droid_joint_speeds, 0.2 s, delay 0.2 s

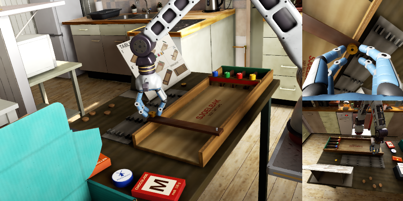R joints -18 28 102 0 50 -11, 817 174 84, -1 0 -100, 87 49 -1, 31, tips 18 -23 147, 18 24 147, -18 23 146, -18 -23 147. Torso joints 362. Base. Camera 227 961 543, 55 -74 -39, -82 -55 -12

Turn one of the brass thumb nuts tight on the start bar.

[-0.05, 0.05, -0.09, 0.03, 0.03, -2.12, 0.75, 0.000, 0.000, 0.000, 0.000, 0.000, 0.000, 0.000, 0.000, 0.000, 0.000, 0.000, 0.000, 0.000, 0.000, 0.000, 0.00]
